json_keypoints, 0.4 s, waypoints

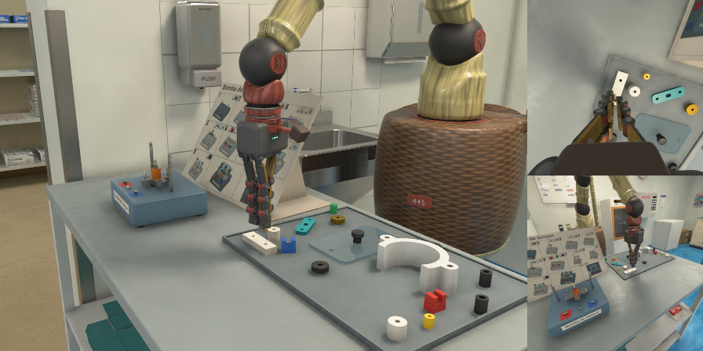R 655 -132 76, 0 -1 -100, -100 -1 0, 4. Camera 1337 393 401, -76 -58 -28, -61 79 0
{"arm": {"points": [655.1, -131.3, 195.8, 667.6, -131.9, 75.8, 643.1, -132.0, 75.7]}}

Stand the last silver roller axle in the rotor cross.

{"arm": {"points": [641.6, -278.1, 276.9, 651.2, -278.6, 156.9, 631.3, -277.5, 156.9]}}
